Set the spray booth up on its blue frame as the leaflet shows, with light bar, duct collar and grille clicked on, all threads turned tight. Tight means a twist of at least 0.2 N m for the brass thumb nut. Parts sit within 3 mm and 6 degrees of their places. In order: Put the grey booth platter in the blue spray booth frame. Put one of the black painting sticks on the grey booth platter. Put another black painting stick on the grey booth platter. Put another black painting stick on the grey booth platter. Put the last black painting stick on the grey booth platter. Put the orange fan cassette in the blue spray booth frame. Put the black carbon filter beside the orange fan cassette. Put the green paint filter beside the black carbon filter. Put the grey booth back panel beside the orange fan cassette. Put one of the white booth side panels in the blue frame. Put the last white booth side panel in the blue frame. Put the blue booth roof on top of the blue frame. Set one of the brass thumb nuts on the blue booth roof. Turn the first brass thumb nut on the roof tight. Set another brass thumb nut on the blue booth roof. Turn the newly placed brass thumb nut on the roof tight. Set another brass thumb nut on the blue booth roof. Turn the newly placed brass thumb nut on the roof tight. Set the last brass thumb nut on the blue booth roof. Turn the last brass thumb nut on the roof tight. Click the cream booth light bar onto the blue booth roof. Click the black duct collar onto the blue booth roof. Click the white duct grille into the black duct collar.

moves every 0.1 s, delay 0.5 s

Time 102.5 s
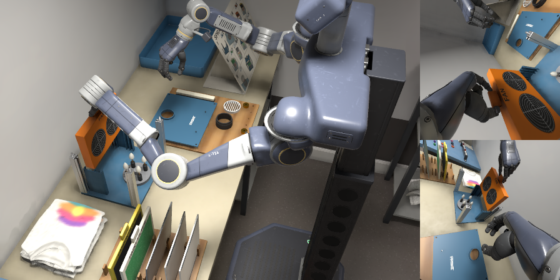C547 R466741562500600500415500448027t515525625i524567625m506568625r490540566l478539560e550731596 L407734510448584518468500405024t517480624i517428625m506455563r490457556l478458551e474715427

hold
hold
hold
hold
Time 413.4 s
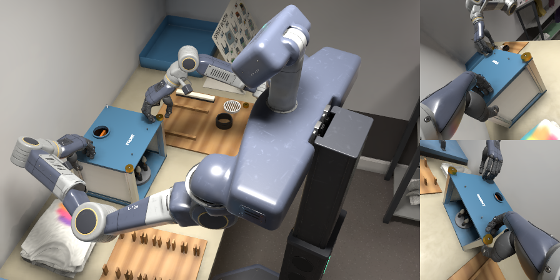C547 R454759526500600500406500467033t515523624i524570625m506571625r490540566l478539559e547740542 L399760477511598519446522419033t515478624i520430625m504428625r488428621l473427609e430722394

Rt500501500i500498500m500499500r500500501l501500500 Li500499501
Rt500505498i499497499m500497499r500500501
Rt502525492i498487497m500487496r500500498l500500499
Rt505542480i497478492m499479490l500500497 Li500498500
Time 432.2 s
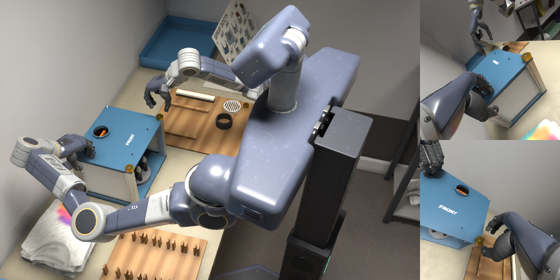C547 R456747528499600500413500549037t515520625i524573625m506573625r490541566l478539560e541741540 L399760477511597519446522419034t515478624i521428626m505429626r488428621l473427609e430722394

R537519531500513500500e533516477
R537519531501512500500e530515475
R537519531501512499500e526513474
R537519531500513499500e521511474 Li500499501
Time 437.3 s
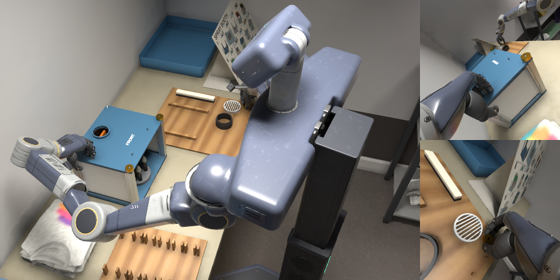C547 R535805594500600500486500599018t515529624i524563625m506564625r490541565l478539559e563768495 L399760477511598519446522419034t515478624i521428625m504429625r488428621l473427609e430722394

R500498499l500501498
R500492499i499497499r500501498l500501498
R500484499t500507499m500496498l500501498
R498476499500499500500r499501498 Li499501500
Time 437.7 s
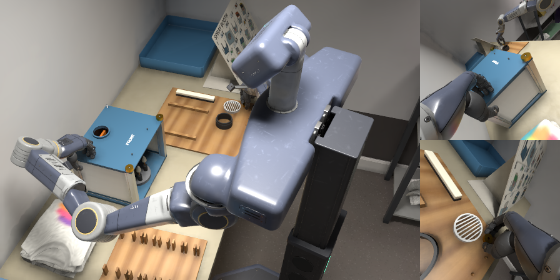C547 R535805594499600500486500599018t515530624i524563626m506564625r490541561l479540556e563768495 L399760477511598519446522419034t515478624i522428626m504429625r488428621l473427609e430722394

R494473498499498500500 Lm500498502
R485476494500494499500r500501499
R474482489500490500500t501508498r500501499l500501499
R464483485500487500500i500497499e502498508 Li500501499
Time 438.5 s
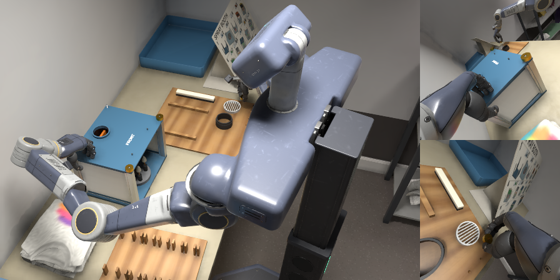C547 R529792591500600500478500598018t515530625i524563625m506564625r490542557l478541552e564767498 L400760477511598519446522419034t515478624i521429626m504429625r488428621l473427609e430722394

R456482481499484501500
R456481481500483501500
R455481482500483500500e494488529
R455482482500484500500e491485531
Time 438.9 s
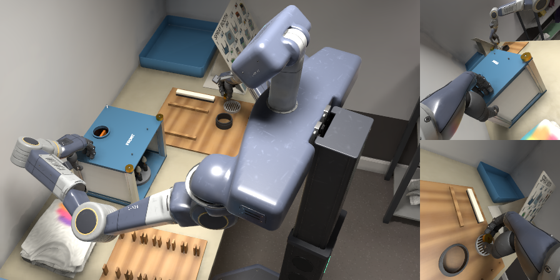C547 R509784583500600500454500589018t515530625i524563625m506564626r490543557l478542552e565765504 L399760477511598519446522419034t515478624i521430625m504429625r488428621l473427609e430722394

R456482481500484501500
R456482481500483501500
R456482482500483501500
R455482481500484501500
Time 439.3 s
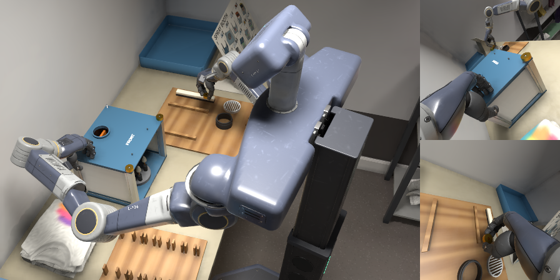C547 R489776575500600500433500574018t515530625i524563625m506564625r490542556l478542551e562761516 L399760477511598519446522419034t515478624i521429625m504428625r488428621l473427609e430722394

R455481481500484500500 Li501499500
R456481482500483500500
R456482482500483501500e470476519 Lm500498501
R456482481500484501500
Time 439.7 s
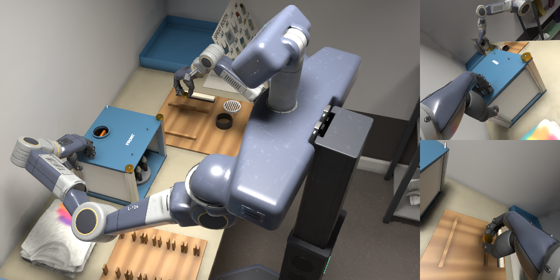C547 R469768567500600500416500555018t515530625i524563625m506564625r490542556l478542551e555754528 L399760477511598519446522419034t515478624i521429625m504428625r488428621l473427609e430722394

R456481481500484501500
R456481481500484501500
R456482482500484501500 Li499501500
R456482481500483501500 Lm499499502
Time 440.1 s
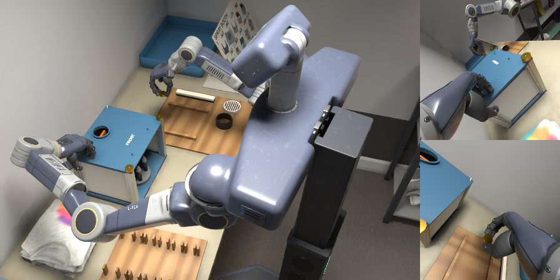C547 R449760559500600500405500532018t515530625i524563625m506564625r490542556l478542551e541744537 L399760477511598519446522419034t515478624i522428625m504428625r488428621l473427609e430722394

R456482482500484501500
R459483483500485501500
R465486485500487500500
R475494489500490500500 Li500501500
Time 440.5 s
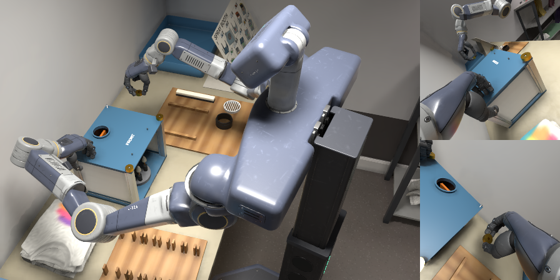C547 R429752551500600500400500507018t515530625i524563625m506564625r490542556l478542551e525733541 L399760477511598519446522419035t515478624i522428625m504428625r488428621l473427609e430722394

R483502493500494501500 Lm500499502
R492513497500497501500
R498520499
R501519500 Li500502500
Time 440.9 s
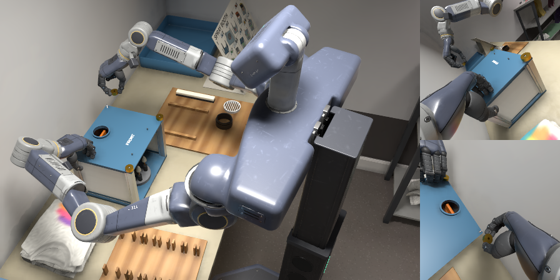C547 R411745544500600499401500484018t515530625i524563625m506564625r490542556l478542551e507720537 L399760477511598519446522419034t515478624i521428625m504428625r488428621l473427609e430722394

R501513500
R501508500
R500504500
R500502500
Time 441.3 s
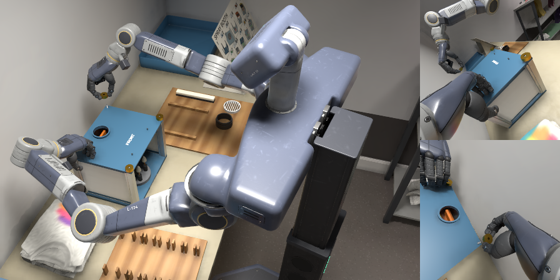C547 R406750542500600499403500477018t515530625i524563625m506564625r490542556l478542551e503719534 L399760477511597519446522419034t515478624i521428625m504428625r488428621l473427609e430722394

hold
Li500501499
hold
hold
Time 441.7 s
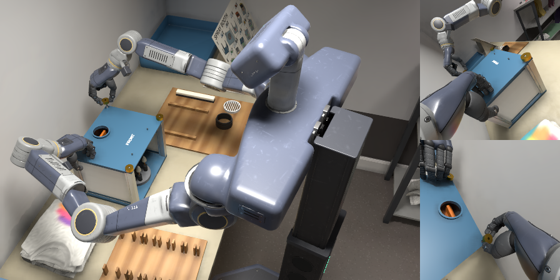C547 R406754542500600499403500478018t515530625i524563625m506564625r490542556l478542551e504721533 L399760477511597519446522419034t515478624i521429626m504429625r488428621l473427609e430722394

Li500499500
Li500499501
hold
hold
Lm500499501
hold
R501500500
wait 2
R501500500500500501500e502499502
R502501500500500502500
R502502501 Lm500500501
R501502500 Li500501499
R500502499t499508498i500496499m500496499r500501500
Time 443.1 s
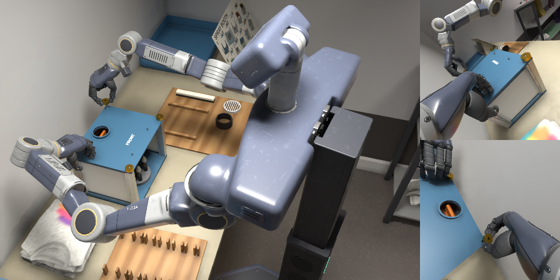C547 R406754542500600499403500478018t515530625i524563625m506564625r490542556l478542551e504721533 L399760477511597519446522419034t515478624i521428626m504428625r488428621l473427609e430722394

hold
R501500499
R502500499 Lm500500502
R502501500 Li500500501
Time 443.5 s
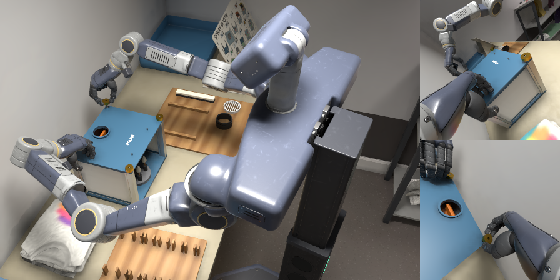C547 R407755543498600499403498478018t515530625i524563625m506564625r490542556l478542551e505722534 L399760477511597519446522419034t515478624i521429626m504428625r488428621l473427609e430722394

R501501501
R500501501
R499501501
R499501500t502508498i499497499m500495498
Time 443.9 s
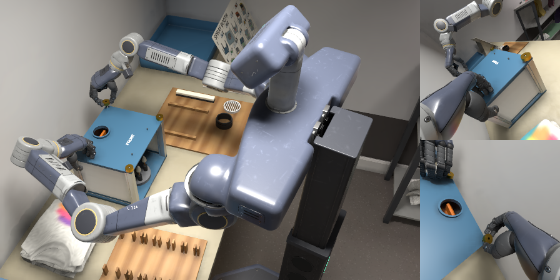C547 R407755542498600499403498478018t514530624i524563625m506565626r490543556l478542551e506723534 L399760477511598519446522419034t515478624i521429625m504428625r488428621l473427609e430722394

R500501498
R501501498 Li500499500
R502501499
R502500500
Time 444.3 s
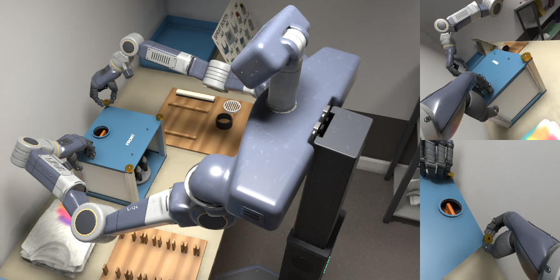C547 R407756542498600499403498478018t514530624i524563625m506565626r490543556l478542551e505723534 L399760477511597519446522419034t515478624i521429626m504428625r488428621l473427609e430722394

R501500501
R501501501
R500501500
R500501499
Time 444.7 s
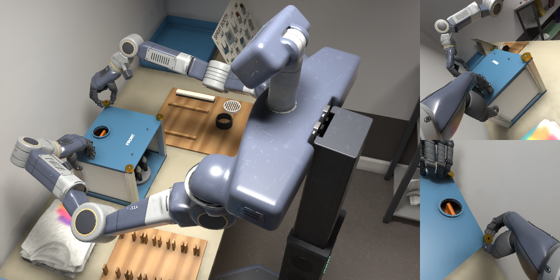C547 R407756542498600499403498478018t515530624i524563625m506564626r490543556l478542551e506723534 L399760477511597519446522419034t515478624i521429625m504428625r488428621l473427609e430722394

R500502499
R501503499
R501503500
R501502500
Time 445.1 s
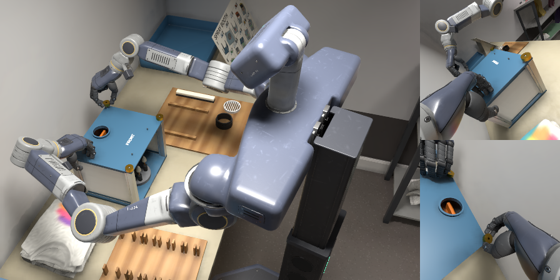C547 R407757542498600499403498478018t515531624i524563625m506564626r490543556l478542551e506723534 L399760477511597519446522419034t515478624i521428625m504428625r488428621l473427609e430722394

hold
hold
hold
Li500501500
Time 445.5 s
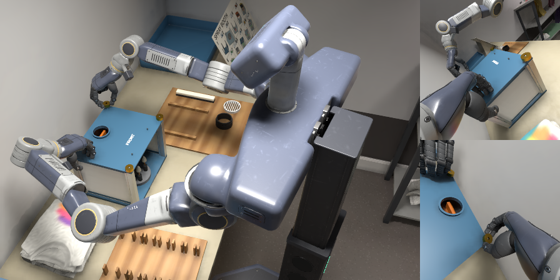C547 R407758542498600499403498478018t515531624i524563625m506564626r490543556l478542551e506724534 L399760477511597519446522419034t515478624i521428625m504428625r488428621l473427609e430722394

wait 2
R501502499499520500500e503517493
R501502499499539499500t500506498e502530482
R501501500500531500500t501503500i500499500m500498500
R500501500500513499500t501499500i500501500m500501500
Rt501498500i500502500m500502500
R501501501501501499500t501497500i500503500m500503500
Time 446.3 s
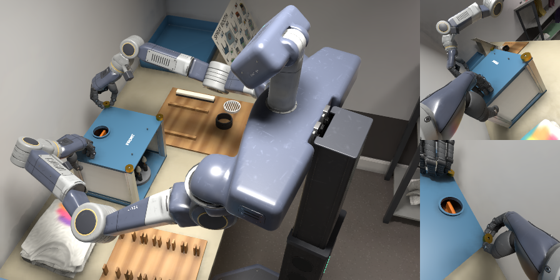C547 R407758542498600499401498489018t514531624i524563625m506564625r490543556l478542551e506727532 L399760477511597519446522419034t515478624i521429626m504429625r488428621l473427609e430722394

R501500500t501496500i500504500m500504500
Rt500493500i499507500m500505500r500498503l501498502
R500498500r500499503l500499503
R500498500500500499500i500503500r500498507l501498506
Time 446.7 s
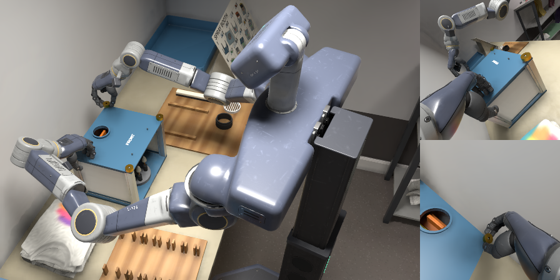C547 R407758542499600499402499517021t514529624i524565625m506566626r490543556l478542551e506732529 L399760477511597519446522419034t515478624i521429626m504428625r488428621l473427609e430722394

R495500496r500499505l500500504 Lm499500501
R489501492r500500504l500500502
R486501493r500500502l500500502 Li500500499
R485500495r500500502 Lm500500501
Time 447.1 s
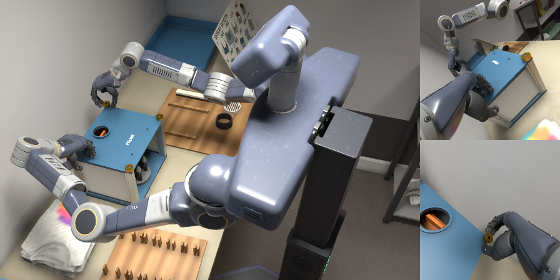C547 R407758542499600500402499518033t515523624i524572625m506571626r490542558l478540553e506732529 L399760477511597519446522419034t515478624i521429626m504429625r488428621l473427609e430722394

R485500499
R485500503t500504500r500499501l501500501
R488499508t498506499 Li500500501
R492500513t497507499
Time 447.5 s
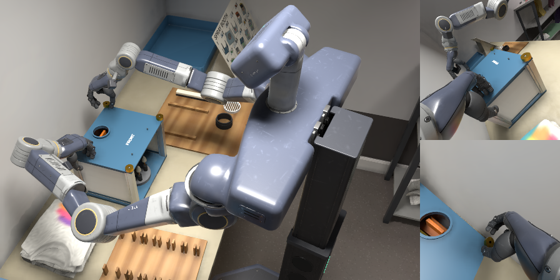C547 R403758540500600500402500518036t515520625i524572625m506572626r490541564l478540557e502729527 L400760477511598519446522419034t515478624i521429625m504429625r488428621l473427609e430722394

R498500515l500499501
R504500516t495503500
R509501514t495500500 Lm500502501
R513501510t497498500
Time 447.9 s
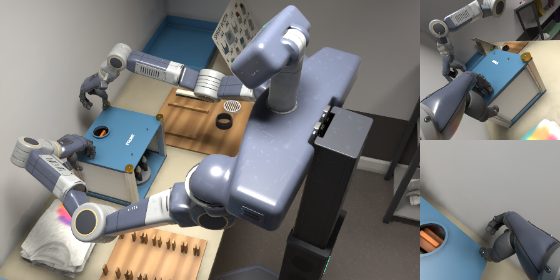C547 R396758541500600499402500518037t518519625i524572625m506572626r490540566l479540559e497724525 L399760477511597519446522419034t515478624i521429625m504428625r488428621l473427609e430722394

R515500503t499496500
R515500498t501496501 Li500499500
R512500492t502497501
R508500488t503497501
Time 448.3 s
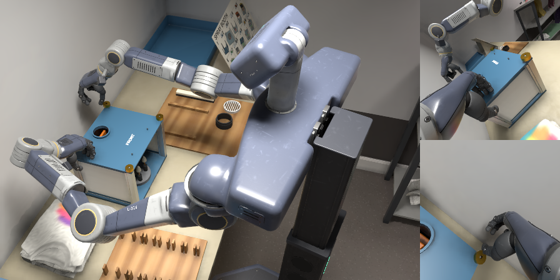C547 R397758547500600500402500518030t514527624i524572625m506572626r490540566l479539560e497722526 L399760477511597519446522419034t515478624i521429625m504428625r488428621l473427609e430722394

R503500485t504498500
R498500485t504500500 Li500499500
R490500486t505502500
R484499491
